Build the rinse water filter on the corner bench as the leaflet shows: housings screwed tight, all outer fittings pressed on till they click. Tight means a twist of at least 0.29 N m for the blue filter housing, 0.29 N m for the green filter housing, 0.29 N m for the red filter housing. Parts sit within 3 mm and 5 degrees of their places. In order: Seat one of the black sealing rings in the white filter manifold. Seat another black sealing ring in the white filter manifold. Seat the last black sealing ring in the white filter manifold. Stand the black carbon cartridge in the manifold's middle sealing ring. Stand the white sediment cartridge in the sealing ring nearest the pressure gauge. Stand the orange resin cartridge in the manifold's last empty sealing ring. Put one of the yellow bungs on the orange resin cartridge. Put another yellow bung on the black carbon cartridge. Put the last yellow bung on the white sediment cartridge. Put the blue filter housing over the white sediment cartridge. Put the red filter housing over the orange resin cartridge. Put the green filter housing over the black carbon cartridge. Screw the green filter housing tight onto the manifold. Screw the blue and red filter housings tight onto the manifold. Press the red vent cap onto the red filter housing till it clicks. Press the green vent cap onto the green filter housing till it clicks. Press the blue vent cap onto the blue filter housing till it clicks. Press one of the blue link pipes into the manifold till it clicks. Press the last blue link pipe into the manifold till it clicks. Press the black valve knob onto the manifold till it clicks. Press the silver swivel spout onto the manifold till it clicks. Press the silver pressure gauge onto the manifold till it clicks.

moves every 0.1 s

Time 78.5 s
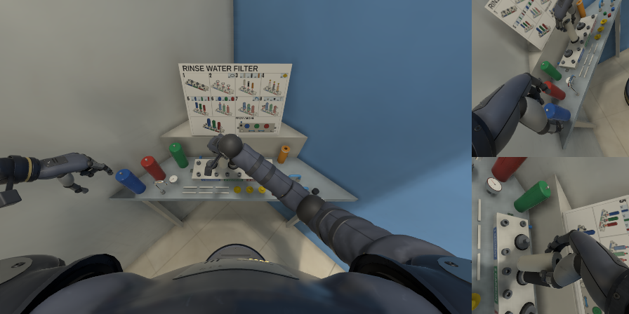C555 R487643350522594525424500565033t515522624i524570625m507570625r490542556l478542551e559621283 L394618304500600500438500422043t515492625i515414626m506456574r490460566l479461560e372528220 E500555

R458501524e473474530
R471506518e485477525
R484510511e494485515
R495507505e500493506 L502499500
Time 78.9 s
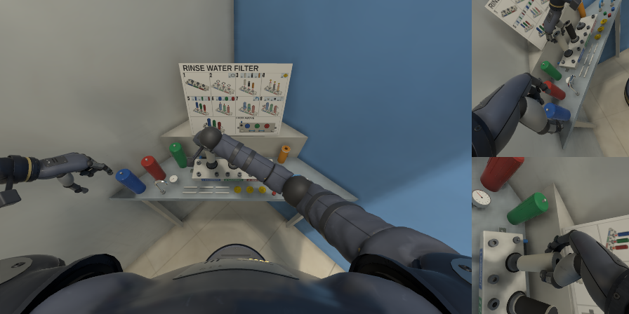C555 R473645358522594525423500564033t515522624i524570625m507570625r490542556l478542551e551612293 L394618304500600500438500422043t515492625i515414626m506456574r490460566l479461560e372528220 E500555

Re502498501
R501500500
hold
R500501500
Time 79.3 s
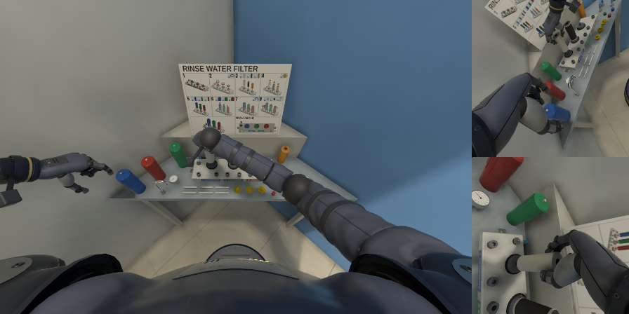C555 R472646359521594526423500564033t515522624i524570625m507570625r490542556l478542551e551611294 L394618304500600500438500422043t515492625i515414626m506456574r490460566l479461560e372528220 E500555

R501505500e503500501
R501508499e504499503
R501510499e503498503
R500510500e503498502
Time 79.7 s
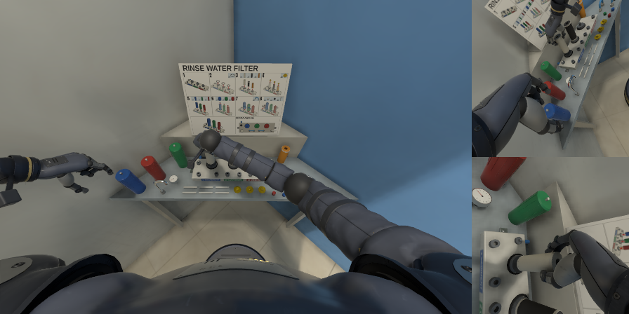C555 R473649358521594526423500564033t515522624i524570625m507570625r490542556l478542551e552611294 L394618304500600500438500422043t515492625i515414626m506456574r490460566l479461560e372528220 E500555

R500510500e502498503
R500510500e502498502
R500506500e501498501
Re501499501
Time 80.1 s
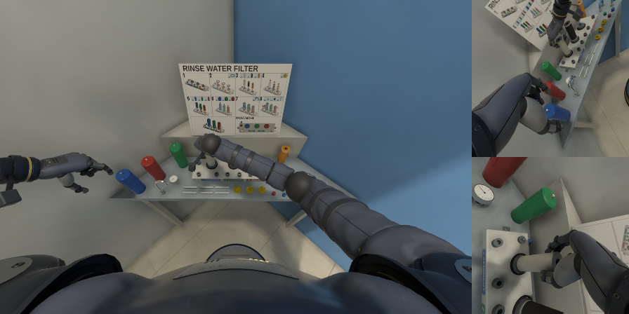C555 R472653358521594526423500564033t515522624i524570625m507570625r490542556l478542551e553610295 L394618304500600500438500422043t515492625i515414626m506456574r490460566l479461560e372528220 E500555

R501500500
hold
hold
L500500500
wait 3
R500501501t501509498i499496499m500496499
Rt499500500i500499500m500499500
